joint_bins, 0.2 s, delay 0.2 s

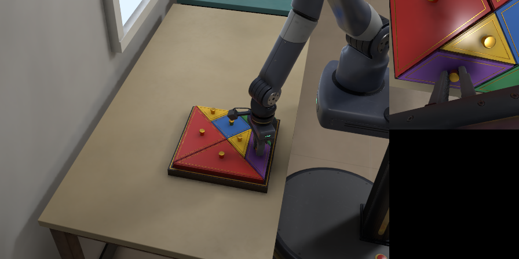R joints -47 49 103 -1 27 18, 326 282 62, 0 0 -100, 48 -88 0, 20. Torso joints 582. Base. Camera 232 1281 1075, 21 -70 -68, -96 -27 -2

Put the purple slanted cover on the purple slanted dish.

128 123 129 128 132 128 73 128 128 128 128
